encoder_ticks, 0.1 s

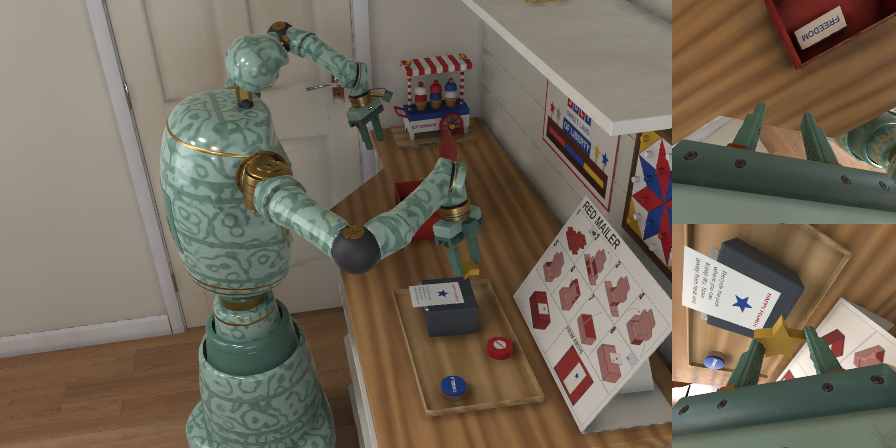R joints 90 75 -75 110 115 -118 -43, 470 -436 150, 13 -20 -97, 89 45 3, 51. L joints 132 48 -120 120 119 -75 34, 470 184 181, 20 -14 -97, -81 -59 -9, 45. Torso joints 278. Base. Camera -99 -1594 1072, 20 82 -53, 96 -28 -8
3070,2898,1191,3303,3354,706,1557,51,3552,2591,686,3417,3403,1194,2438,45,278,0,0,2048

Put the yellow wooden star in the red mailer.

3116,2824,1144,3369,3438,620,1835,41,3552,2592,686,3417,3403,1195,2437,45,278,0,0,2048
